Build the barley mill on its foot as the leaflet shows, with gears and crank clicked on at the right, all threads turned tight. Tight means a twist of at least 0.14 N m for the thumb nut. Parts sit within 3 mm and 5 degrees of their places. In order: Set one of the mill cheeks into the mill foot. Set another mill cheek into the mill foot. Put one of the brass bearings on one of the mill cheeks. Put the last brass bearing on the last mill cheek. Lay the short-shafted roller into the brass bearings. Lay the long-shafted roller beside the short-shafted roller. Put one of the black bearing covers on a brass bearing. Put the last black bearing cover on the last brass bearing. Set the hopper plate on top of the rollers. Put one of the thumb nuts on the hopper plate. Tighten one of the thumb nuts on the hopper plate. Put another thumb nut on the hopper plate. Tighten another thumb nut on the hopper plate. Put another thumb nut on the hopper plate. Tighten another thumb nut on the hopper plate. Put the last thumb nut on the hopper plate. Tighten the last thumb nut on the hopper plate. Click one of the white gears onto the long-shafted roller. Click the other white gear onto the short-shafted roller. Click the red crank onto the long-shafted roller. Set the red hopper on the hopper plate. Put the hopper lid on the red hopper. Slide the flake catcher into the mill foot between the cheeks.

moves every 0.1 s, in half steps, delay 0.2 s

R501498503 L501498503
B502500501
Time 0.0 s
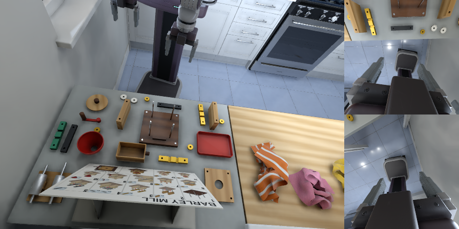C556 R463621459500600501403500526094e465502491 L526619404500600500403500526094e541513451

B508499502
R500500500 B517498505
B526497507
B535497510
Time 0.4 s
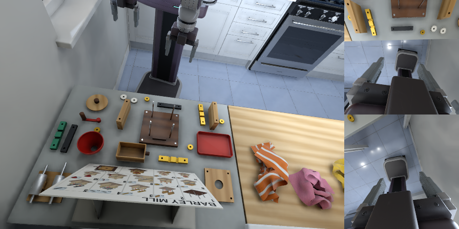C556 R463621458500600501403500525094e464502490 L526618403500600500403500526094e541513450

B543496512
B549495514
B554495515
B560495517
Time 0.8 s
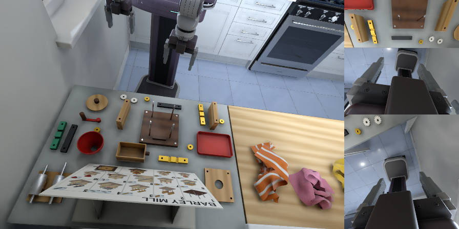C556 R459621441500600501403500522094e460502475 L524619388500600500403500523094e538513438

B563494518
B567494519
B568494519
B569494519
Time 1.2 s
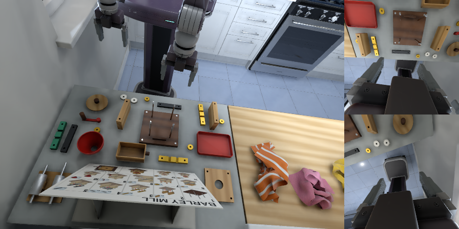C556 R455621414500600501402500517094e455502450 L522619364500600500402500518094e534513416

B568494519
B566494519
B562494518
B559494517
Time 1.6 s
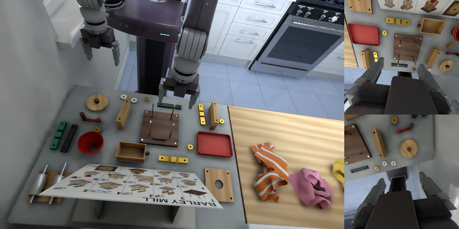C556 R452621383500600501401500512094e449502419 L522619337500600500401500512094e531513390

B554495515
B548496513
B541496511
B534497510
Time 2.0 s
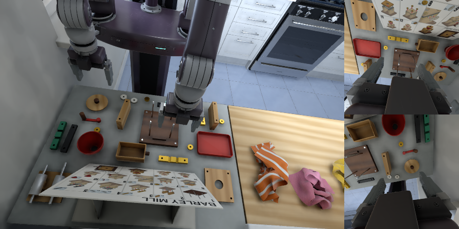C556 R450621358500600501400500507094e446502393 L522619315500600500400500508094e529513367

B525497508
B517498505
hold
hold
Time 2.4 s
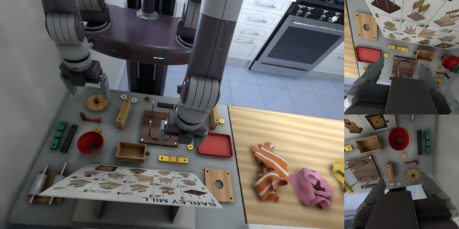C556 R450621344500600501400500504094e445502377 L523619303500600500400500505094e529513354

hold
hold
hold
hold
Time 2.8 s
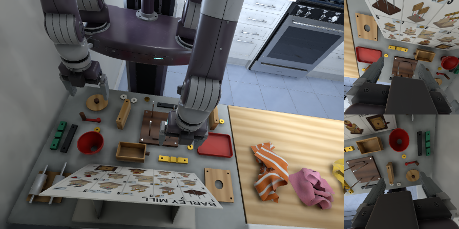C556 R450621344500600501400500504094e445502375 L523618303500600500400500505094e529513352

hold
hold
hold
hold
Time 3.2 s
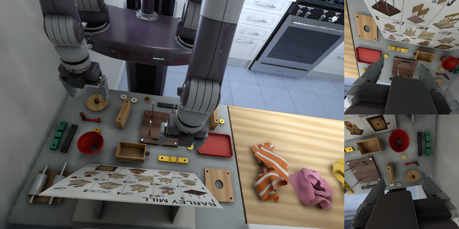C556 R450621343500600501400500504094e445502375 L523619302500600500400500505094e529513352

hold
R512518506500502500500 L515508519
R527542514500504500500 L530518538
R541564521498506499500 L545528552
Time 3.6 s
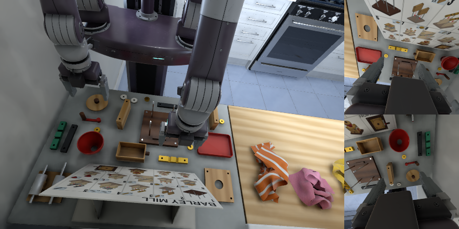C556 R451621343500600501400500504094e445502375 L524619303500600500400500505094e529513352

R551578524498508499460 L554532561500500500460
R556588526498510499460 L559536570500500500460
R556588526498510499464 L560538573500500500460
R551580524498508499500e557570471 L561538574501500498488e521502504
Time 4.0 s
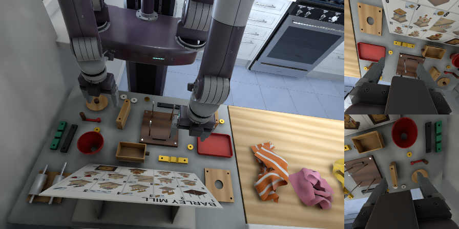C556 R459636347500600501400499510067e452510366 L533625314500600500400500505073e533512355

R545570523498506499500e555564476 L563538575e541506503
R532550516498506499500e546548481 L561540574e546512503
R522530509e531530482 L561538574500500500500e549516505
R511514505e516516490 L560540575e554518505
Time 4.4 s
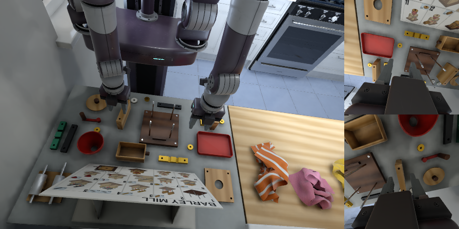C556 R469652352499600501401499515046e465524358 L546634329500600500400500505045e541512356

R503504504e504504496 L560538573e558524505
L561538574
L561538574
L560538573
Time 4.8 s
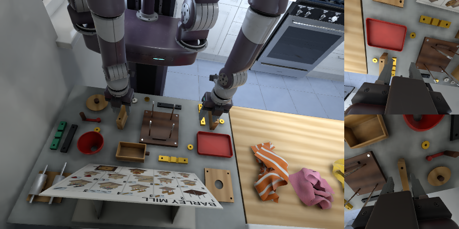C556 R471655353500600500401500516046e469528355 L559643344499600500400499505045e552516357

L556536566e578534519
L548530556e566530525
L539524547e554526523
L532520539
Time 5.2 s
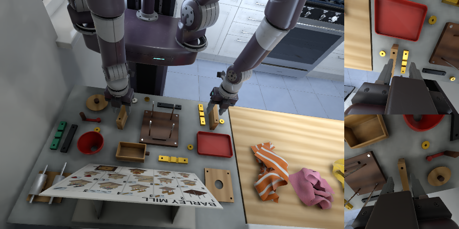C556 R471655353500600500401500516046e469528355 L572651359499600500400499505045e568523361

L525514531
L513510518
L505502507
hold
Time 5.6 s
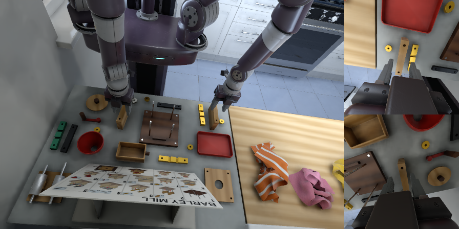C556 R471655353500600500401500516046e469528355 L578655367499600500400499505045e578528366

hold
hold
hold
hold
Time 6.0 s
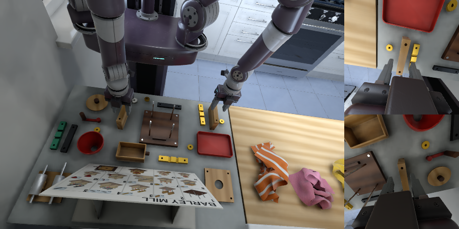C556 R471655353500600500401500516046e469528355 L578655367500600500400500505045e579528366

hold
hold
R496498503
L497496501
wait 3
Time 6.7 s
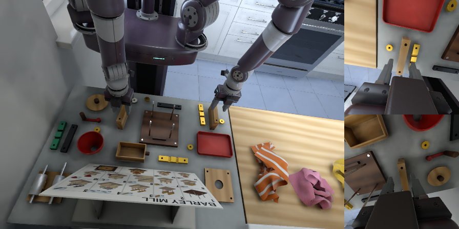C556 R471655353500600500401500516046e469528355 L578655367500600500400500505045e579528366

L496516500
L494532499498500499500
L494540499
L498538499
L497530501
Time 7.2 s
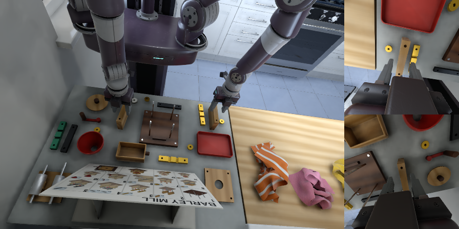C556 R471655353500600500401500516046e469528355 L578659366500600500400500505045e580532365

L496524503
hold
L499502502
hold
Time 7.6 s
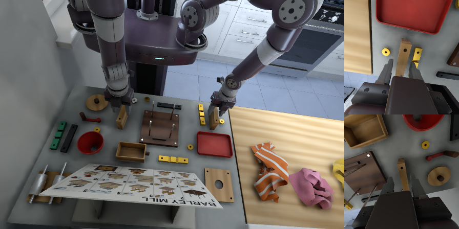C556 R471655353500600500401500516046e469528355 L578666366500600499400500505045e582539362

L499498502500500500460
L499498502500500500460
L499498502500500500460
hold
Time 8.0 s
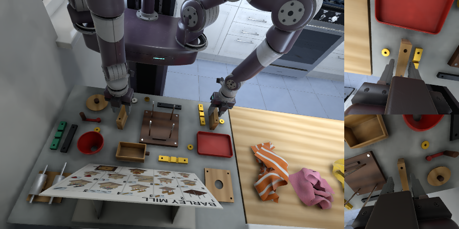C556 R471655353500600500401500516046e469528355 L578666366500600500400500505024e583540362

hold
hold
L496476500
L490452493
L468440475
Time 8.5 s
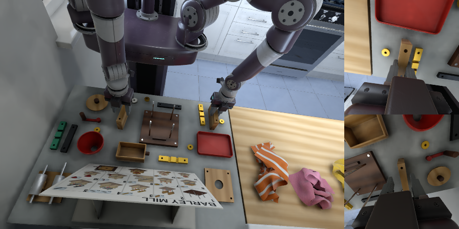C556 R471655353500600500401500516046e469528355 L578666366500600500400500505021e583540362

L446436457
L431438447
L423440448
L420442455
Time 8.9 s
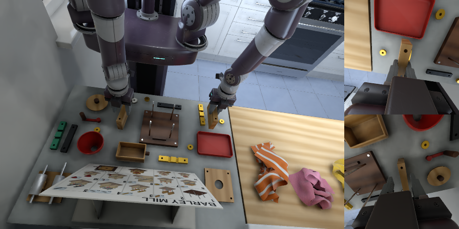C556 R471655353500600500401500516046e469528355 L570654359501600500400501505021e572528360

L416442462
L413444472
L412442478
L407442484e419456540
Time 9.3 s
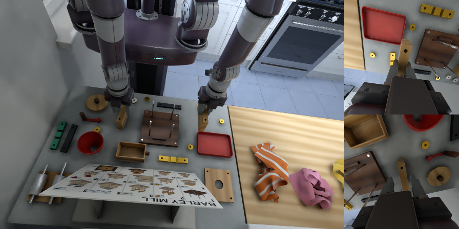C556 R471655353500600500401500516046e469528355 L553642349500600499400500505021e552516358

L405442488e425460551
L410452497e438470547
L420464502e455480536
L446488504
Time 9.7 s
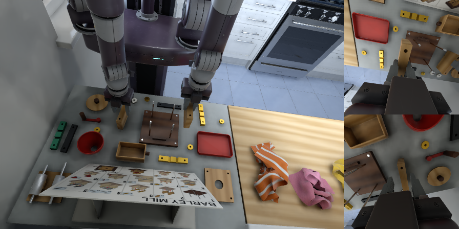C556 R471655353500600500401500516046e469528355 L534630346501600499400501505021e535507365

L472506502
L489510499
hold
hold
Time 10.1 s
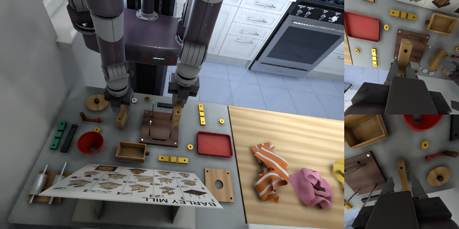C556 R471655353500600500401500516046e469528355 L525629346500600500400500505021e528505368

hold
hold
hold
hold
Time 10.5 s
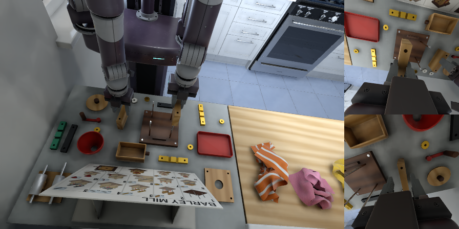C556 R471655353500600500401500516046e469528355 L525629346500600500400500505021e528505368

L498508504
L498522504
L499534502
L499542502
Re501500498 L500558500e492550458
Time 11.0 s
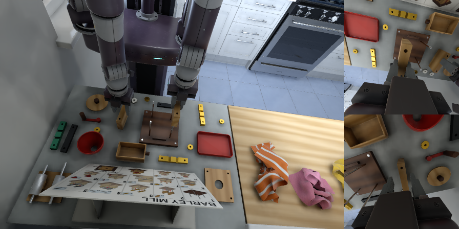C556 R471655353500600500401500516046e469528355 L525631346500600500400500505021e528507366

Re502500496 L501570503e491564446
Re502500496 L501576503e490570439
Re502500496 L501572503e490570439
L501566503
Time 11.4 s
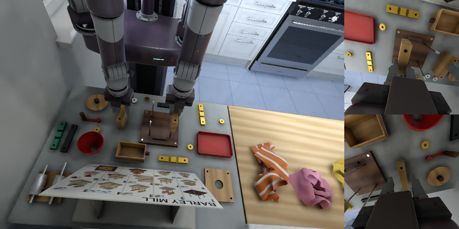C556 R471655353500600500401500516046e469528355 L525644346500600500400500505021e526517356

L501556503
L501540503
L501528503
hold
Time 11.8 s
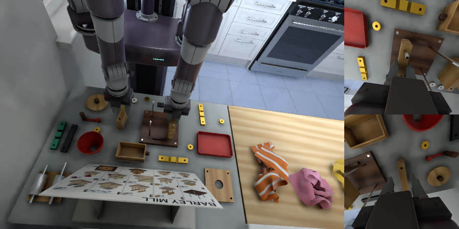C556 R471655353500600500401500516046e469528354 L525658346500600500400500505021e524531345

L501502503
hold
hold
L502500501500500500515
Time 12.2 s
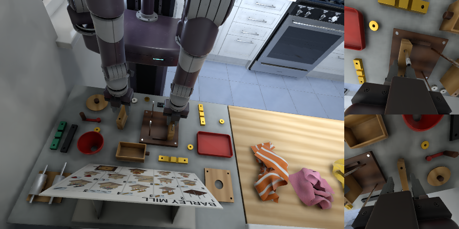C556 R471655353500600500401500516046e469528354 L525662346500600499400500505021e524535343

hold
hold
hold
R499498502
